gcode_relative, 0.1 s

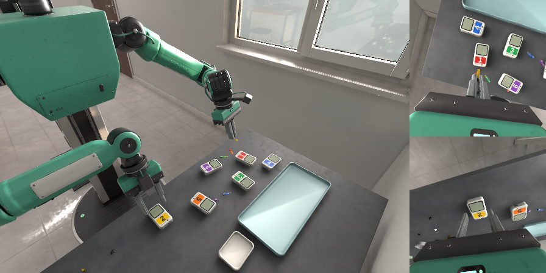R 538 -9 52, 36 1 -93, 8 100 4, 46. L 523 362 92, 31 7 -95, 12 -99 -3, 5. Camera 902 -141 589, -57 53 -63, 70 72 -2

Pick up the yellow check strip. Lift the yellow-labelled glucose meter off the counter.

T1 G91 G1 X-0.4 Y-0.3 Z-1.3 A-0.5 B-0.1 C1.4 S59.7
T2 G91 G1 X0.0 Y0.0 Z0.0 A0.0 B0.0 C0.0 S0.0
